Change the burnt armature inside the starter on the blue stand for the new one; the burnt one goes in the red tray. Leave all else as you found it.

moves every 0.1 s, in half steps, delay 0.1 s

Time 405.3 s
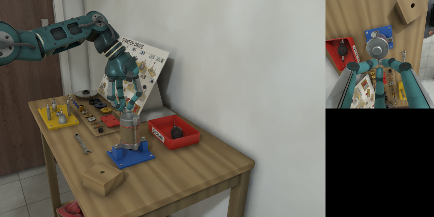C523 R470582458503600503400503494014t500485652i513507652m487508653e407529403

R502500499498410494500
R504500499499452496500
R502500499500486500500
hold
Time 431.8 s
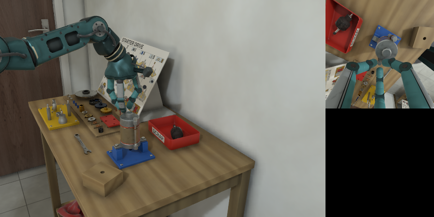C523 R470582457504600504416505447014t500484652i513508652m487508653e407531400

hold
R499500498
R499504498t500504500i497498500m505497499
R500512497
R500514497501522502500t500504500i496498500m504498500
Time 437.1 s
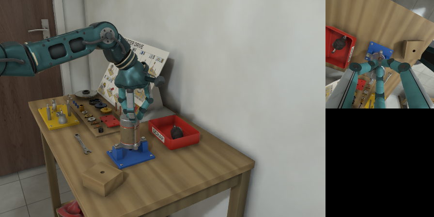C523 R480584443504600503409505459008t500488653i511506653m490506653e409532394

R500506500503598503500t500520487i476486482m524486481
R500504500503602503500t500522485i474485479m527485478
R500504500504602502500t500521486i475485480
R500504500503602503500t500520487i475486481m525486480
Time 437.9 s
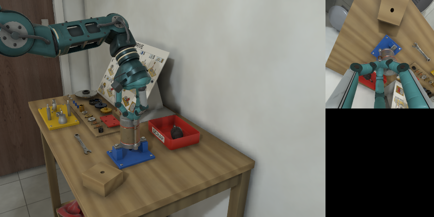C523 R480583443505600504441499580000t500494649i507504650m494504650e419521409

R500510500504604505500
R500508500504596505500
R500500500504562502500t500510494i483490488m517490488
R500494500504516499500t500499500i496498497m503498497
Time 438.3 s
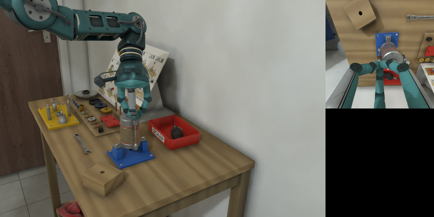C523 R480583442505600504508496600000t500494649i507504650m494504650e430508416

R498494501500456497500t500491503i505503502m494504502
R497494500496408495500t500491503i507504503m492504503
R497498497493384495500
R499500496492380496500m496502501
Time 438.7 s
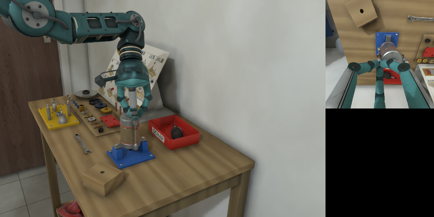C523 R480583443506600505485496599008t500487652i510506651m490506651e425515413

R500500500490378498500
R501500502492380496500
R498502501493378498500
R499502498495380497500
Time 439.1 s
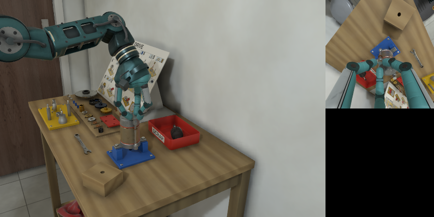C523 R480582443504600504415501552015t500484653i514508653m487508652e414526405

R499500498496384495500
R500500497496390495500t500502500i498499500m501499500
R502506499497424497500t500505500i495497500m504498500
R502514499500468497500t500505500
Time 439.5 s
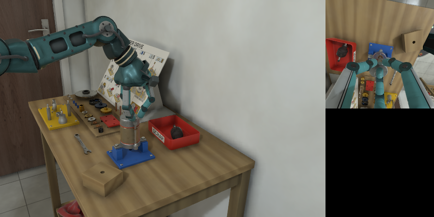C523 R480582443504600502407504464014t500485653i513508653m487508652e409532395

R500514500t500505500i495497500m504498500
R500508500500502500500t500505500i499499499m502499500
R499504498500534503500t500507496i489494493m509495495
R497506500501572504500t500515491i478487485m519489487
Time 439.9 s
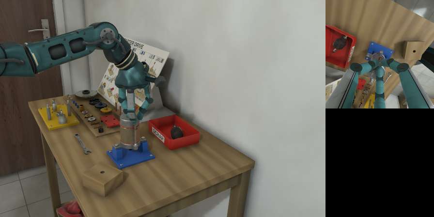C523 R480584443504600503409505458008t500489653i511507654m489506653e409532394

R497506500504596505500t500523484i470483476m528484477
R498504501505604503500m527485479
R497504500503604503500t500521487m524486482
R501510502501602504500t500515491i477487483m520488485
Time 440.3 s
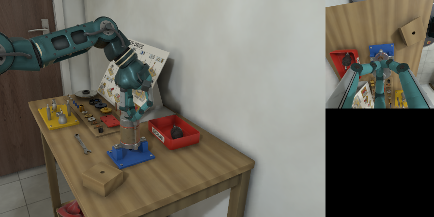C523 R480583442504600504403503525000t500494650i506504650m494504649e412528402

R501510502501604504500t500516490i477487482m521488484
R501510502503604503500t500517489i476486481m523487482
R503510500503604503500i475486480
R501512502504604505500
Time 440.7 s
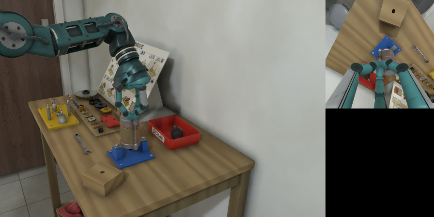C523 R480583443504600504437500578000t500494650i507504650m494504650e418522409

R501512502504604505500
R500510500504600505500
R500506500503570503500t500513492i480489485m518490487
R499498498502530499500t500502498i493496495m506497496
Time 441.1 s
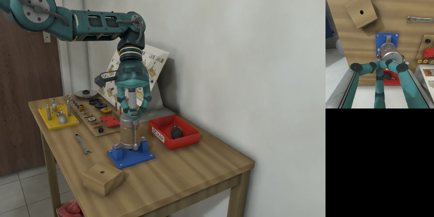C523 R480583443505600505505495600000t500494650i507504650m494504650e430509416

R500496500499470496500t500492502i505503501m495503502
R500496500495416494500t500491503i507504502m493504503
R499498498493388495500m493504503
R496498495492380496500t500496501
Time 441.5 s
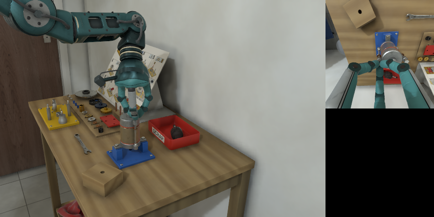C523 R480583443506600505489495599006t500488651i510506651m491505651e426514414

R499498496490380498500
R500500497490380498500
R502502499493378498500
R500502500495378497500
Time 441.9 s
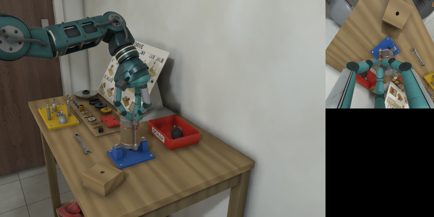C523 R480582442504600504417501556015t500484652i513508652m487508653e415525405

R499500498496382495500
R500500497496388495500
R502500499498418494500
R503500500499460496500
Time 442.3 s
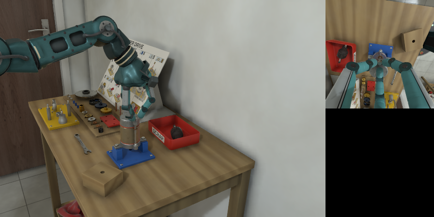C523 R480582442504600503406504467015t500484652i513508652m487508653e409532395

hold
R498500501
Rm501499500
R499506498t500505500i496498500m505497500
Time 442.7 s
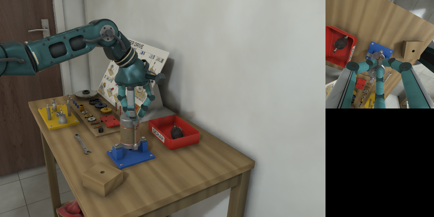C523 R480582443505600503410505458015t500484652i513508652m487508653e409532394

R499514498
R499514498t500505500i496497500m505497500
R500508500t500505500i495497500m501499500
R502506499501526502500t500505497i493496496m508495495
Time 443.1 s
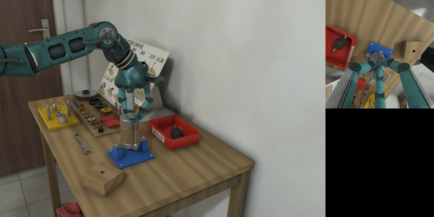C523 R480584442505600503410505458008t500488653i511506653m490506653e408532394

R502506499503564503500t500513492i482490488m519489487
R500506500504592505500t500521486i473485478m529484477
R500504500504602505500t500522486i473484478m529483477
R500506500504604505500t500517489i475486480m527485479
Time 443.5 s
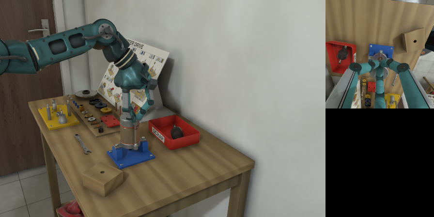C523 R480584442504600503400504494003t500491651i509505652m491505652e409531397

R503510500503604503500i478487483m523487482
R503510500503602503500t500516490i477487482m524486481
R503510500501602504500t500496502i499500500m501499500
R503510500502602506500t500505497i489494493m512493492
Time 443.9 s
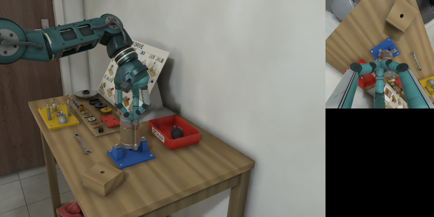C523 R480583442504600504422501563000t500494649i507504650m494504651e416525406

R503512500504604505500t500513492i480488485m521488484
R503512497504604505500t500517490i476486481m525486480
R502510499504602505500
R500506497503576503500t500513492i480488485m521488484
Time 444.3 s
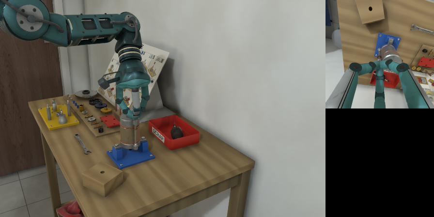C523 R480583443505600505484496599000t500493649i506504650m495503650e426513414

R500498497502538499500t500504498i491495494m509495494
R499496498500482497500t500494502i503502501m496502500
R500496497496426495500t500491503i507504502m492504502
R499496498493390495500
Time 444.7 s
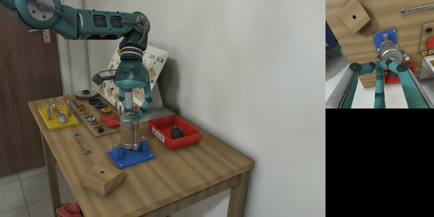C523 R480583443506600505511494599000t500492650i507504650m493504651e429511415

R499498498492380496500i505503502
R497500500492378496500
R500500500492380496500
R500502500492380496500
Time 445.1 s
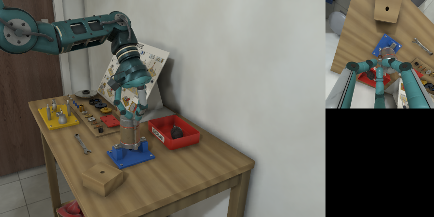C523 R480582443504600505434499575014t500484652i513508652m487508652e418523408

R499502498493380498500
R499500498495382497500
R500498497496384495500
R502500499498410494500
